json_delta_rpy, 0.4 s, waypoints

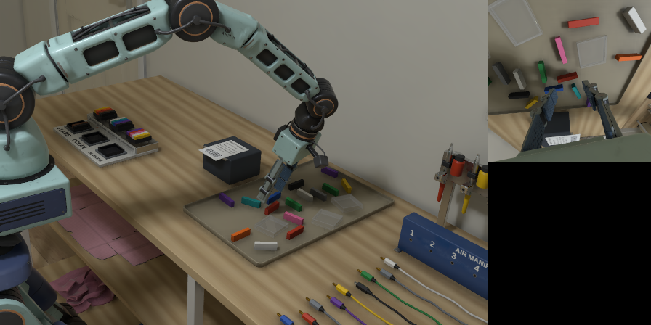R 602 -83 827, -10 34 -94, -95 -31 -1, 60. Base. Camera -224 -1047 1533, 54 71 -45, 81 -58 6

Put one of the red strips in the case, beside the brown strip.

{"arm": {"position": {"x": -0.3, "y": 1.7, "z": -26.9}}}
